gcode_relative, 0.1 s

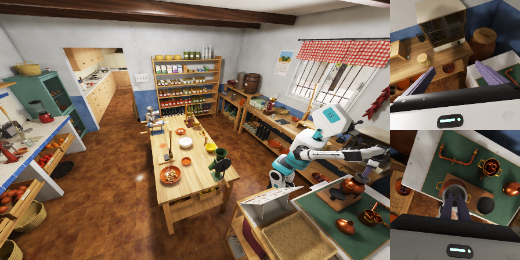R 457 25 279, 16 0 -99, -1 -100 0, 14. L 267 293 428, 35 61 -71, 87 -50 0, 128. Base. Camera 174 -1532 1172, -67 50 -55, 59 81 1

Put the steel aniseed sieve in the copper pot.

T1 G91 G1 X-0.8 Y0.6 Z-0.8 A0.0 B0.0 C0.0 S0.0
